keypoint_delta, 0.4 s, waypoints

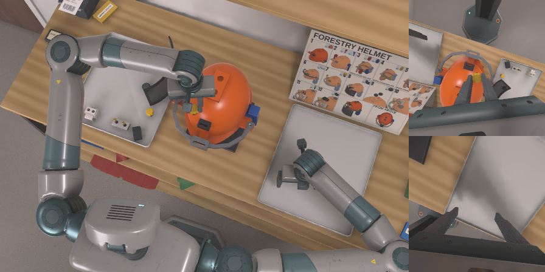R 225 1560 343, 0 100 0, 100 0 -7, 111. L -107 1326 535, -3 100 -3, -100 -3 -6, 26. Base. Camera 1657, -5 95 32, 100 6 0

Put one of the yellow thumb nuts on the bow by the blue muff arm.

R500500500 L634514484516501487492499525 B500500500
